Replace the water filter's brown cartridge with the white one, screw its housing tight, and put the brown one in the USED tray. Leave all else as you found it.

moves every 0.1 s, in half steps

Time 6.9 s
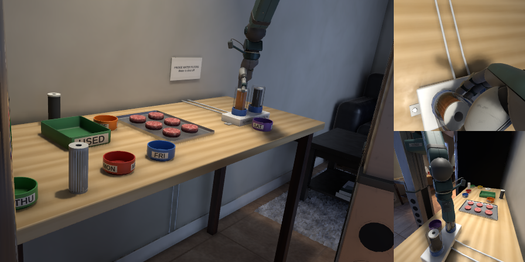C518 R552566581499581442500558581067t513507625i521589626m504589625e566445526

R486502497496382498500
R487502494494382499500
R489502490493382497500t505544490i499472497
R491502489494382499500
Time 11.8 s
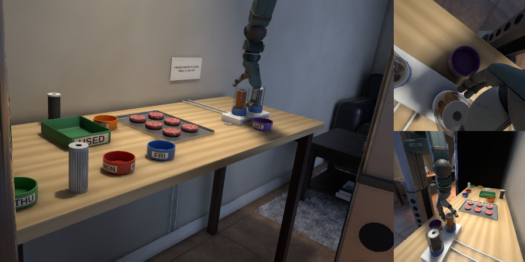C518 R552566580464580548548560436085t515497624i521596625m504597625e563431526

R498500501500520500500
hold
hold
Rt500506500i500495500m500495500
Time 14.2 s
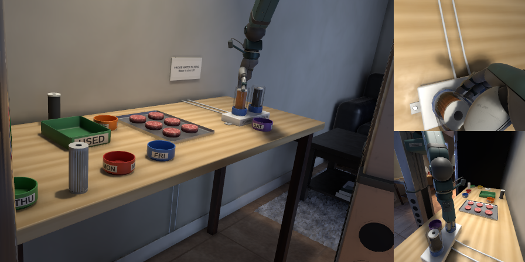C518 R552566581501580441498559580069t515506624i521591625m503590625e566444526

R487500499497388499500
R486500497497388499500
R487500494497388499500
R490500492497388499500
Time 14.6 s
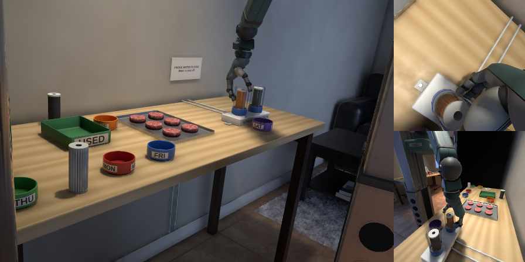C518 R552565581544580461441559554069t515506624i522591625m504590625e562447525

R491500489497388499500
R492500488497388499500
R496500486497388499500
R499500487497388499500
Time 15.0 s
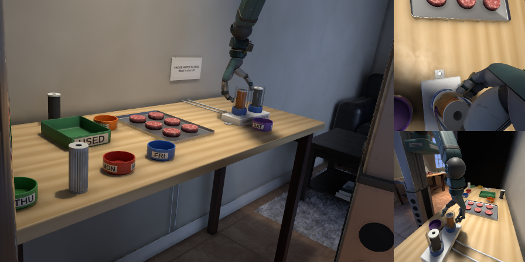C518 R552565581560580506420560493070t515506624i522591625m504590625e558442525

R501500487497388499500
R504500488497388499500
R505500490497392499500
R506500491500404500500
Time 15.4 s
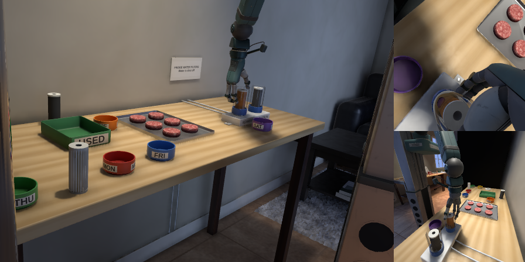C518 R552565581538580547450560438070t515506624i522591625m504590625e557436525

R506500494500418500500
R504500495500440500500
R502500496500460500500
R501500497501480502500
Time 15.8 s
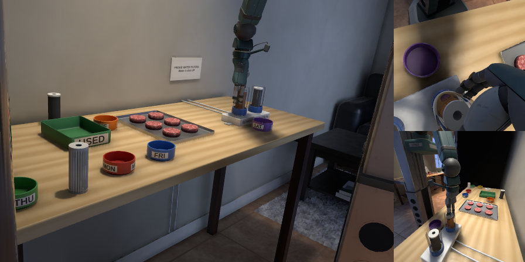C518 R552565581517580557478560423069t515506624i522591625m504590625e558433525

R501500497503494501500
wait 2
Rt500516500i499491501m501494500
R499500498500504500500t500505500i500497500m500498500
R499500498500516500500t500499500i500501500m500501500
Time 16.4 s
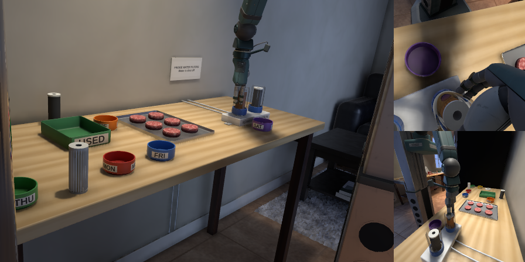C518 R552565581517580557478560423070t515505624i522591625m504590625e558433525

R497500499503532501500t500497500i500503500m500504500
R494500502503554501500t501496500i500505500m500506500
R493500504502576499500t501492500i499508500m500506500
R493500507500596500500t501493500i499503500
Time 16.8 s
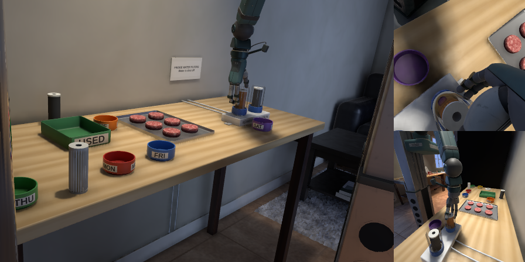C518 R551565580537580548452560436081t515500624i522597625m504595625e557435525

R494500509500608500500t500496500
R497500509502612499500t500501500i500498500
R498500508500614500500
R499500510500614500500t500501500
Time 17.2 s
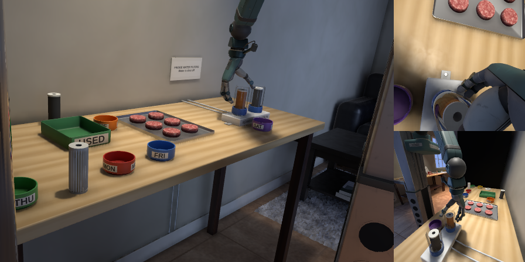C518 R551565581560580506421560491085t515497624i521597625m504597625e558442525

R502500511500614500500
R505500511502614499500
R507500510502614499500
R507500507500614500500
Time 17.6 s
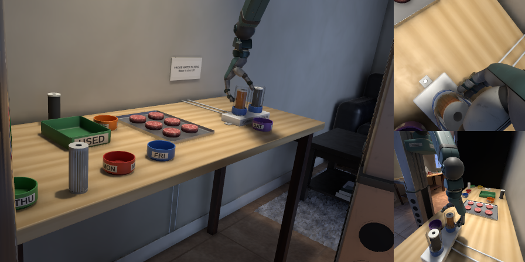C518 R552565581545580459441560553085t516497624i521597625m504597625e562447525

R508500505502614499500
R509500503502614499500
R511500502500614500500
R509500499500614500500
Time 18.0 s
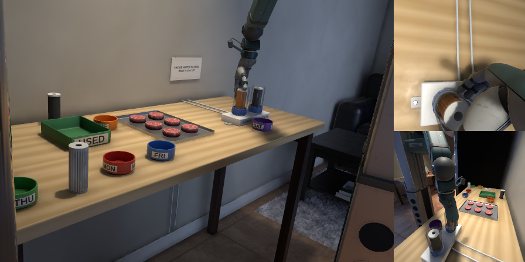C518 R552565581500580440500560580085t516497624i521597625m504597625e566445526

R509500496500614500500
R509498496500614500500
R507500493500614500500
R506500491500612500500
